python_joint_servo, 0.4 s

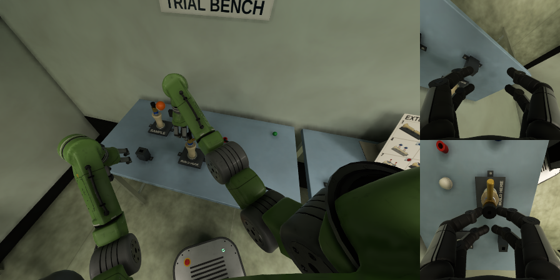R joints -18 24 61 28 59 -147 -75, 593 -29 1023, 1 0 -100, -88 47 -1, 21, tips 19 -19 147, 18 18 146, -18 10 143, -18 -10 143. L joints 10 -16 58 88 48 -132 -42, 534 276 1000, 42 7 -91, -17 99 0, 59, tips 18 38 147, 18 -37 147, -18 -38 147, -18 38 146. Torso joints 739. Base. Head -15 52. Camera 107 -19 1579, 59 -16 -79, -26 -97 0
right.servo_j([-0.320, 0.420, 1.063, 0.481, 1.025, -2.557, -1.307])
right.gripper.move(0.021)
right.move_thumb(0.019, -0.019, 0.147)
right.move_index(0.018, 0.018, 0.146)
right.move_middle(-0.018, 0.010, 0.143)
right.move_ring(-0.018, -0.010, 0.143)
left.servo_j([0.174, -0.276, 1.006, 1.532, 0.844, -2.296, -0.732])
left.gripper.move(0.059)
left.move_thumb(0.018, 0.038, 0.147)
left.move_index(0.018, -0.037, 0.147)
left.move_middle(-0.018, -0.038, 0.147)
left.move_ring(-0.018, 0.038, 0.146)
torso.move(0.739)
base.move(0.000, 0.000, 0.000)
head.move(-0.262, 0.905)

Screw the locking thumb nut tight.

right.servo_j([-0.302, 0.442, 1.128, 0.339, 0.943, -2.444, -0.828])
right.gripper.move(0.003)
right.move_thumb(0.018, 0.026, 0.114)
right.move_index(0.018, -0.038, 0.097)
right.move_middle(-0.018, -0.038, 0.103)
right.move_ring(-0.018, 0.038, 0.103)
left.servo_j([0.175, -0.279, 1.007, 1.534, 0.845, -2.297, -0.732])
left.move_thumb(0.018, 0.037, 0.147)
left.move_index(0.018, -0.038, 0.147)
left.move_ring(-0.018, 0.037, 0.147)
head.move(-0.260, 0.904)
